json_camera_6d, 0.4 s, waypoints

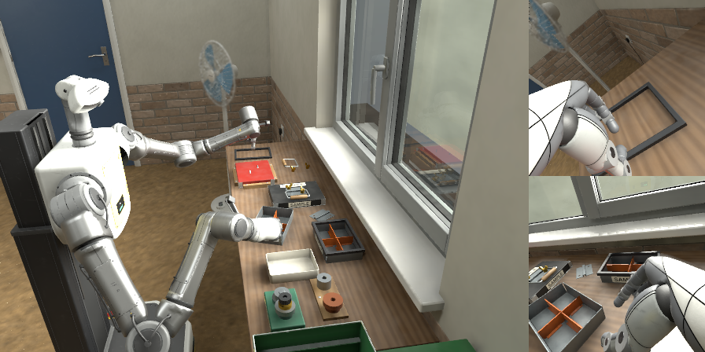R 4 175 1283, -6 32 95, 99 -8 9, 24, tips 14 22 134, 16 79 135, 7 47 80, -11 44 71. L -56 -144 2028, 4 87 48, 9 48 -87, 9, tips 17 -32 122, 18 -69 123, 7 -47 80, -11 -44 71. Base. Camera 837, -4 -90 -44
{"right": {"position": [0.004, 0.175, 1.283], "rotation": [-0.107, -0.943, 0.315, 0.993, -0.083, 0.088], "gripper": 0.024, "thumb": [0.014, 0.022, 0.134], "index": [0.016, 0.079, 0.135], "middle": [0.007, 0.047, 0.080], "ring": [-0.011, 0.044, 0.071]}, "left": {"position": [-0.056, -0.144, 2.028], "rotation": [0.995, -0.081, 0.055, 0.087, 0.478, -0.874], "gripper": 0.009, "thumb": [0.017, -0.032, 0.122], "index": [0.018, -0.069, 0.123], "middle": [0.007, -0.047, 0.080], "ring": [-0.011, -0.044, 0.071]}, "base": [0.000, 0.000, 0.000]}

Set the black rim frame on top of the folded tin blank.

{"right": {"position": [0.004, 0.175, 1.283], "rotation": [-0.107, -0.943, 0.315, 0.993, -0.083, 0.089], "gripper": 0.024, "thumb": [0.014, 0.023, 0.134], "index": [0.016, 0.078, 0.135], "middle": [0.007, 0.047, 0.080], "ring": [-0.011, 0.044, 0.071]}, "left": {"position": [-0.055, -0.128, 2.047], "rotation": [0.990, -0.097, 0.106, 0.139, 0.459, -0.878], "gripper": 0.009, "thumb": [0.016, -0.032, 0.122], "index": [0.017, -0.068, 0.124], "middle": [0.007, -0.047, 0.080], "ring": [-0.011, -0.044, 0.071]}, "base": [0.000, 0.000, 0.000]}
